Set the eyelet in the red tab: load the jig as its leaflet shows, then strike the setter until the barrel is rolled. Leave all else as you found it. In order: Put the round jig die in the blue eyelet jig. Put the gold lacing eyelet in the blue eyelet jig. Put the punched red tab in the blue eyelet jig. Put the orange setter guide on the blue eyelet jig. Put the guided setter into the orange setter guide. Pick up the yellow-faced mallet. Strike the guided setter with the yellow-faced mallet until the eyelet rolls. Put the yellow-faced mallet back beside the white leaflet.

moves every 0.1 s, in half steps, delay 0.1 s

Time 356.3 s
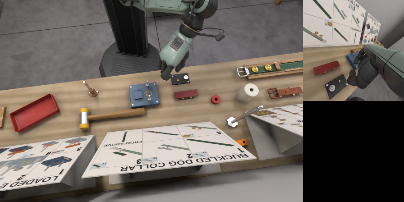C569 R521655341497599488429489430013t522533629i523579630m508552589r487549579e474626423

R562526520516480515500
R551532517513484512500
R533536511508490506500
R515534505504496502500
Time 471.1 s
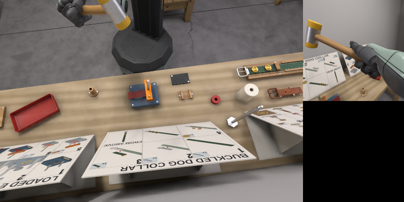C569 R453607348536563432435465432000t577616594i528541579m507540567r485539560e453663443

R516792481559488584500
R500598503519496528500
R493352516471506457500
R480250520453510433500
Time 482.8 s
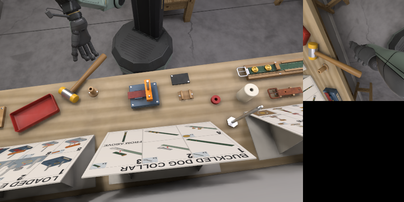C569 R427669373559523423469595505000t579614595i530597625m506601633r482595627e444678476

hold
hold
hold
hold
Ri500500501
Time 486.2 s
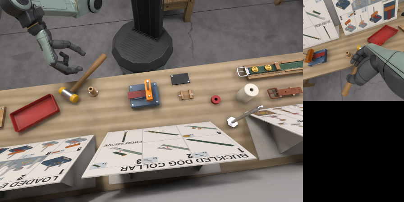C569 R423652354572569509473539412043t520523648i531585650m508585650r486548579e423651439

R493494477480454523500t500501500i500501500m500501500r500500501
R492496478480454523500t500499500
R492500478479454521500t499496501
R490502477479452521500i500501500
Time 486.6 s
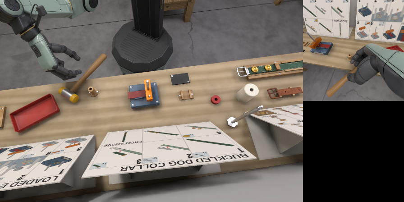C569 R420651348551584521506521402038t520528648i531585650m508585650r486548580e421643432

R490502477479452521500
R492502475477454520500
R492504475477454520500
R492504475477452520500
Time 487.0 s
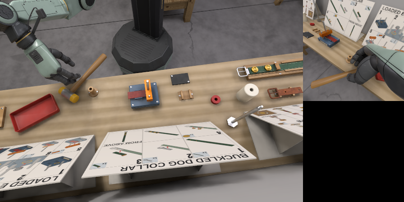C569 R417652343529593521540508409040t519527649i530586650m508586650r486548580e421635426

R492504475477452520500
R492504475477454517500
R493506474477454517500
R495510475477456517500
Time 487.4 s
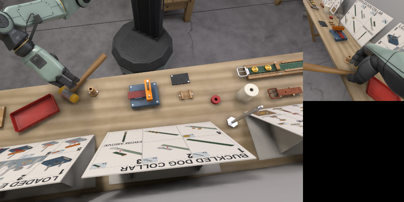C569 R415654337510599511570501428040t519527649i530586650m508586650r486548580e420627421

R496518477480462514500
R498528486488476508500
R498532494493490504500
R500524500
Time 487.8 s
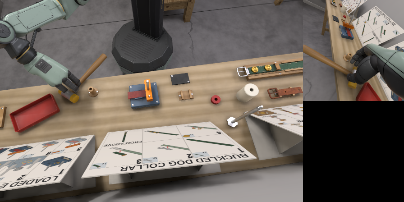C569 R413659332500600501585500447040t519527649i530586650m508586650r486548580e421622419

R500508500
R500500500500500500500
hold
hold
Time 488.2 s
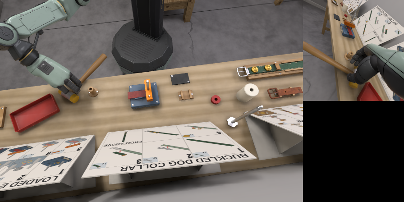C569 R413661332500600500585500447040t519527649i530586650m508586650r486548580e421624419

R500512500
R500524500
R501528502
R500526500
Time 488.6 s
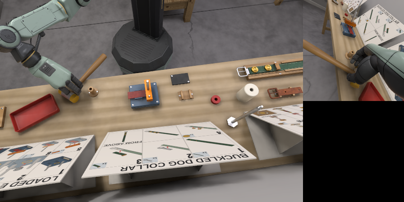C569 R413664332500600500585500448040t519527649i530586650m508586650r486548580e421624419

R500524500
R500520500
R500512500
hold
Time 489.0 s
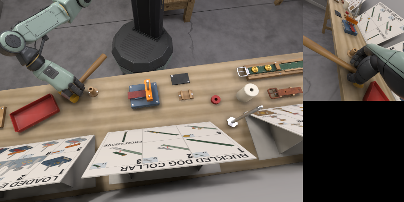C569 R413669332500600500585500447040t519527649i530586650m508586650r486548580e422626420

hold
Rt500504500i500496500m500496500
Rt500506500i500495500m500495500
Rt500506500i500495500m500495500
Rt500505500i500495500m500495500
Rt500505500i500495500m500495500
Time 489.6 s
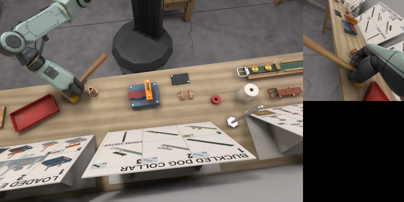C569 R413669332500600500585500447030t520532649i530581650m508581650r486548580e422626420

Rt500504500i500495500m500495500
Rt500504500i500495500m500495500
Rt500502500i500495500m500495500
Rt500500499i500495500m500495500
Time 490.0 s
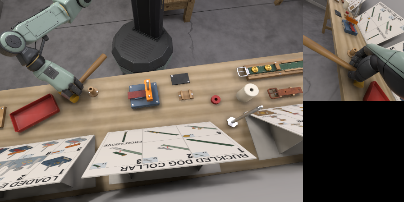C569 R413669332500600500585500447021t520536649i530576650m508576650r486548580e422626420

Rt500506499i500497499m500498499
Rt501517495i499493497m500494497r500500497
Rt503528491i498489496m499490495
Rt503530489i498487495m499488494r501500496
Ri498486495m499487494r501500496
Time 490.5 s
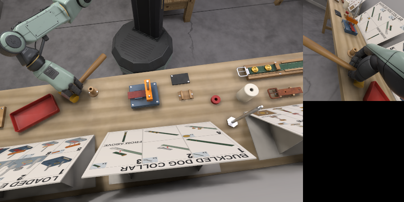C569 R413669332500600500585500447016t520538649i531573650m508573650r486548578e422626420

hold
Rr500500497
Rr500500497
hold
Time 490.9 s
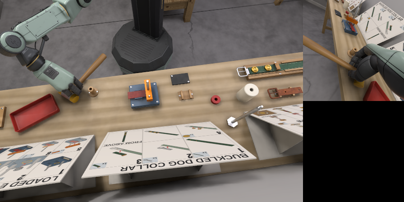C569 R413669332500600500585500447015t520539648i531572650m508573649r487548574e422626420

Rr500501497
R502498499
Rr500501497
hold
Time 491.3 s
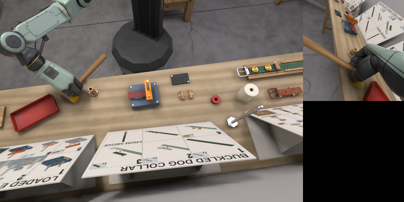C569 R413669332500600500585500447015t520539648i531572650m508573649r487549570e422626420

Rr499501498
hold
R502496499
R503482500r500502499
R501462502
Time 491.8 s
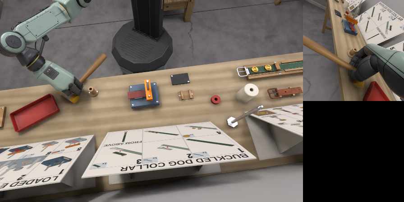C569 R413669332500600500585500447015t520539648i531573650m508573650r486550568e422626420

R500438500
R502420496500502500500
R510430481500514500500
R521452463502526499500
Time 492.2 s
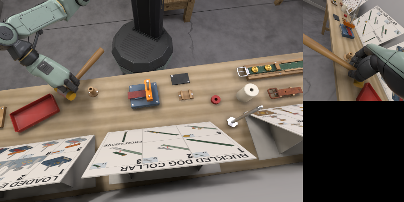C569 R414658332500600500585500447015t520539648i531572650m508573650r486552567e421622418

R526476454500532497500
R526490451500534497500
R526496451502536499500
R526496451500536500500
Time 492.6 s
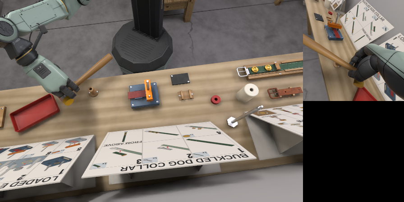C569 R419652322502600501570499429015t519539648i531572650m508573650r486552567e425619415

R528496450497536500500
R528496450499536498500
R528496450500536500500
R526496451500534500500
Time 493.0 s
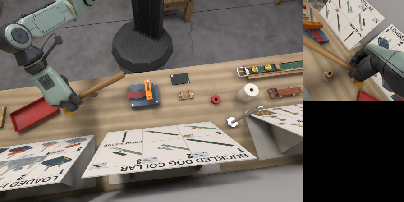C569 R425652311504600502548500412015t519539648i531572650m508573650r486552567e431618413

R526496451499534498500
R528500452497534500500
R528528462498528501500
R528554474498520501500
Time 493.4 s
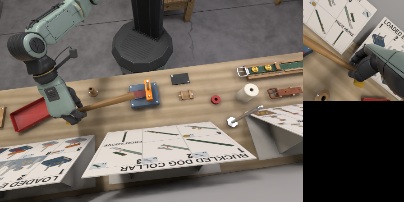C569 R432652300506600502523500403015t519539648i531572650m508573650r486552567e437614409

R521564487498512501500
R511556498
R504540502
R501524502
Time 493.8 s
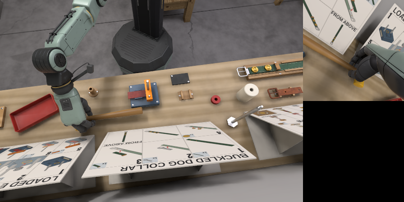C569 R437665296506600501514500401015t519539648i531572650m508573650r486552567e442617409

R500508500
hold
hold
R501502502t503522493i498489497m500490496
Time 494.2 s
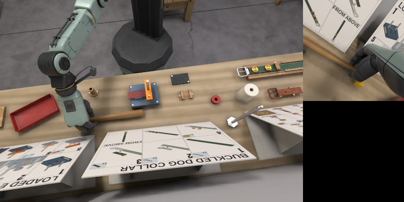C569 R437669296506600501514500401015t519539648i531573650m508573650r486552567e442618409

Rt501507498i499496499m500496499
Rt500499500i500501500m500501500
hold
Ri500501500m500501500
Rt500499500i500501500m500501500
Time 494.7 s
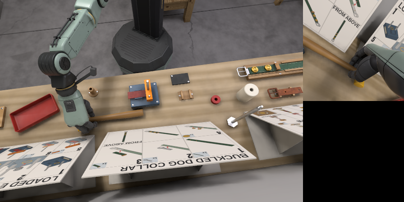C569 R437669297505600500514500401019t519537649i531574650m508575650r486552567e442618410

R498500501t500497500i500503500m500503500
Rt500493500i500507500m500507500r500498504
Rt500491500i500510500m500510500r500498506
Rt500494500i500507500m500507500r500499506
Rr500499507
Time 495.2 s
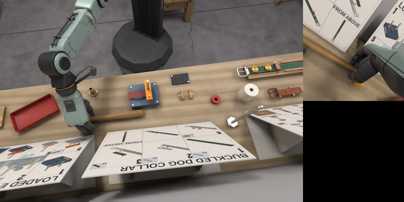C569 R437669297506600501514500401032t519531649i531581650m508581650r486550570e442618410

Rr500499506
Rr500498505
Rr500499503
hold
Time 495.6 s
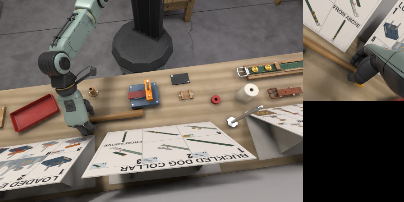C569 R437669297506600501514500401038t519528649i531584650m508585650r486549578e442618410

hold
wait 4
R500484500
R500466503t500499500i500501500m500501500
R501448507497500500500
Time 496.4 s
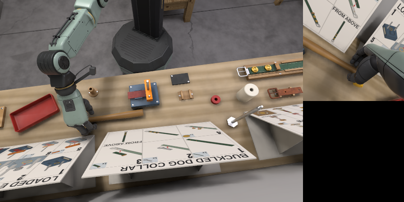C569 R437668297506600501514500401038t519528649i531584650m508585650r486548579e442618410

R503444516496500501500
R504454526491500502500t501496500i500504500m500504500
R506468532489500502500t501495500i500505500m500505500
R506476534489498502500
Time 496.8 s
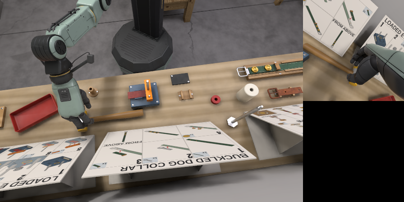C569 R437656301504600494513494401043t519525649i531587650m508587650r486548579e443625412

R506474534489498502500t500499500i499500500m500500499
R507472542486500502500t500498500i500502500m500502500
R508466549484500503500t500494500i500505500m500505500
R509464550484500503500t500499500i500502500m500502500
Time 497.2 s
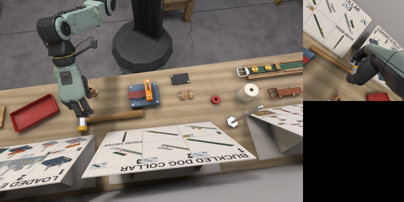C569 R438649309502598483514483403049t520522649i531590650m508590650r486548579e444638420

R509464550483500502500t500497500i500503500m500503500
R508466549483498502500i500501500m500501500
R505472540487498500500t500495500i500505500m500505500
R502480527493500501500t500493500i500507500m500507500
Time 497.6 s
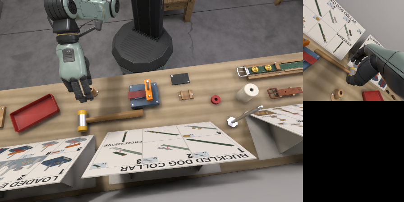C569 R440641319501595469515469406056t520518649i531594650m508594650r486548579e445649429

R502492511496500501500
hold
R500500500
hold
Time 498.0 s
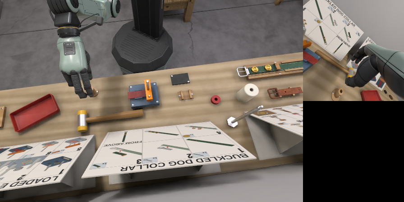C569 R441639322500594466515467407069t519512649i531600650m508601650r486548579e445652431

hold
hold
hold
hold
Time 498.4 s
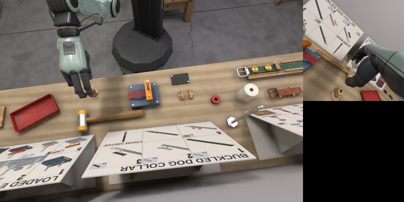C569 R440639322500594466515467407069t519512649i531600650m508601650r486548579e445652431

hold
hold
hold
hold
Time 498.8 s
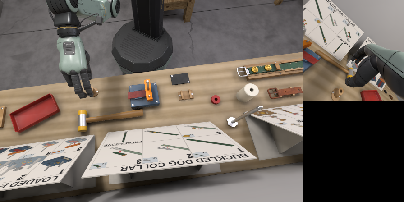C569 R440639322500594466515467407069t519512649i531600650m508601650r486548579e445652431

done
